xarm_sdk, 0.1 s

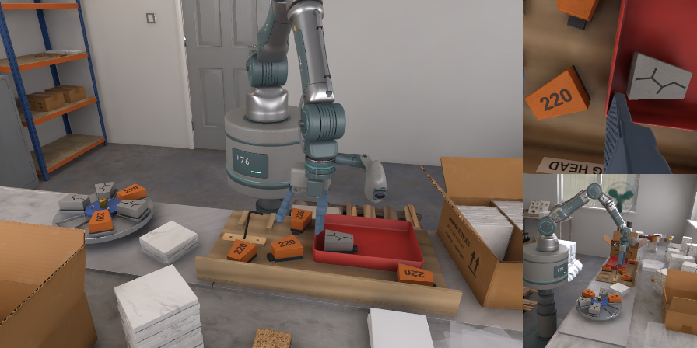R 477 370 887, 1 1 -100, -18 98 1, 76. Base. Camera 1157 610 1353, -79 -44 -42, -49 87 -1
arm.set_servo_cartesian([476.9, 370.4, 887.1, 179.7, 0.4, -169.8])
arm.set_gripper_position(718)
base.move(0.0, 0.0, 0.0)

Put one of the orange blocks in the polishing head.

arm.set_servo_cartesian([482.1, 355.3, 886.9, 180.0, 0.5, -147.3])
base.move(0.1, 0.0, 0.0)
